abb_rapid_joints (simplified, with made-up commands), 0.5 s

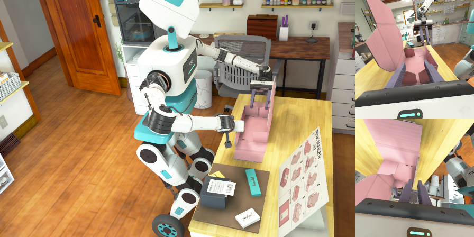R joints 113 61 -137 122 -39 27 102, 376 -101 866, 5 76 -65, -100 -1 -8, 20. L joints 33 51 -45 87 -44 64 -91, 451 118 856, 1 -97 -24, -100 -1 -1, 63. Torso joints 303. Base. Camera 641 -1372 1846, -33 75 -57, 94 33 -11
T_ROB_R: MoveAbsJ [112.9,61.3,-136.9,121.5,-39.4,27.2,101.8], v10, fine, tool0;
T_ROB_R: g_MoveTo 20.4;
T_ROB_L: MoveAbsJ [32.6,51.5,-45.5,87.4,-43.6,64.3,-91.2], v10, fine, tool0;
T_ROB_L: g_MoveTo 63.3;
Set_torso [303.5];
Set_base [0.0,0.0,0.0];

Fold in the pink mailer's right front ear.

T_ROB_R: MoveAbsJ [115.9,60.8,-140.9,125.8,-68.2,25.9,126.3], v150, fine, tool0;
T_ROB_R: g_MoveTo 0.4;
T_ROB_L: MoveAbsJ [32.1,51.7,-46.1,87.4,-44.6,64.2,-91.5], v30, fine, tool0;
T_ROB_L: g_MoveTo 65.4;
Set_torso [301.8];
Set_base [-0.1,0.0,0.0];
